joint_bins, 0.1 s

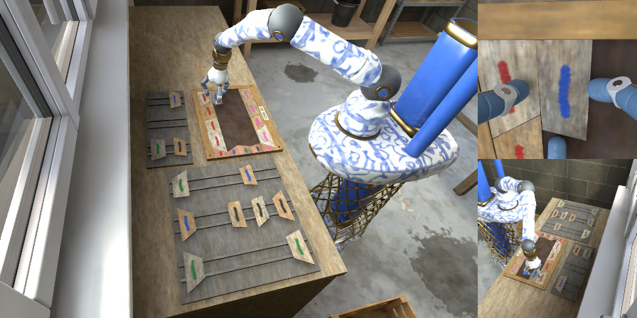R joints 24 64 -36 78 48 48 137, 476 -403 17, 9 -4 -100, -85 52 -9, 62, tips 0 -36 147, 32 19 146, -38 22 147. Torso joints 577. Base. Camera 702 587 781, -23 -61 -76, -96 25 10

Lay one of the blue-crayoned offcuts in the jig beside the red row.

129 129 129 127 129 128 129 110 128 128 128 128 128 128 128 128 128 128 128 128 128
